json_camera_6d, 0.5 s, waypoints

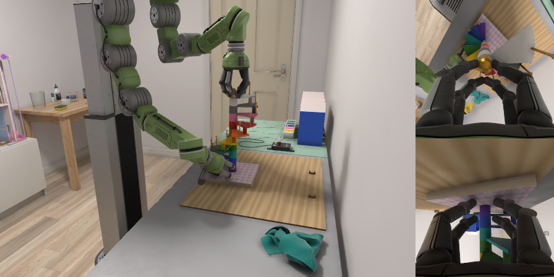R 61 124 1148, 45 37 81, -83 -17 54, 28, tips 18 -21 146, 18 22 146, -18 22 146, -18 -22 146. L 102 -164 1094, 2 95 32, 93 -13 33, 18, tips 19 17 146, 18 -17 146, -18 -6 146, -18 5 146. Base. Camera 1310, -1 -95 -31
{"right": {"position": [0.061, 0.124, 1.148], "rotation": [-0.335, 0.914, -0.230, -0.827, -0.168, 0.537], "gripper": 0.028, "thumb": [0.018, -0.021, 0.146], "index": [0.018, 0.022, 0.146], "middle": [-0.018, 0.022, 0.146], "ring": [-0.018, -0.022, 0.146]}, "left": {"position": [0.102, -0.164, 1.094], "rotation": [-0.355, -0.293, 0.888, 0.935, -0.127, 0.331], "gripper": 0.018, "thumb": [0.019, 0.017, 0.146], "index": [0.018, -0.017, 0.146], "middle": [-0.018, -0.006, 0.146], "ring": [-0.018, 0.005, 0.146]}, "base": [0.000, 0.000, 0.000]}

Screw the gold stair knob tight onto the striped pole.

{"right": {"position": [0.060, 0.130, 1.152], "rotation": [-0.332, 0.914, -0.233, -0.828, -0.165, 0.535], "gripper": 0.028, "thumb": [0.018, -0.022, 0.146], "index": [0.018, 0.022, 0.147], "middle": [-0.018, 0.022, 0.146], "ring": [-0.018, -0.022, 0.146]}, "left": {"position": [0.083, -0.165, 1.097], "rotation": [0.729, -0.229, 0.645, 0.685, 0.227, -0.693], "gripper": 0.004, "thumb": [0.019, 0.001, 0.139], "index": [0.018, 0.006, 0.135], "middle": [-0.018, 0.018, 0.132], "ring": [-0.018, -0.019, 0.132]}, "base": [0.000, 0.000, 0.000]}
